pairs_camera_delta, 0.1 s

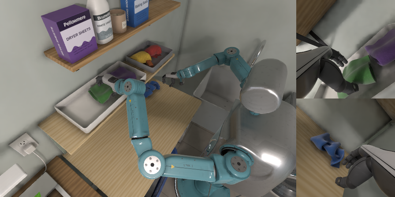R 148 -114 1241, -17 58 80, -81 -54 22, 39, tips 15 20 124, 21 74 126, 4 74 125. L -200 -48 785, -41 38 83, 72 69 3, 65, tips 15 -7 124, 21 -87 126, 4 -87 126. Base. Camera 1787, 3 -66 -75

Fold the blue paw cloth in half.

R: grip=+1 thumb thumb_x=+0 thumb_y=+0 thumb_z=+0 index index_x=+0 index_y=+0 index_z=+0 middle middle_x=+0 middle_y=+0 middle_z=+0 | L: position x=+2 y=-2 z=-4 rotation rx=-0.3 ry=+0.1 rz=-0.1 thumb thumb_x=+0 thumb_y=+1 thumb_z=+0 index index_x=+0 index_y=-1 index_z=+0 middle middle_x=+0 middle_y=-1 middle_z=+0
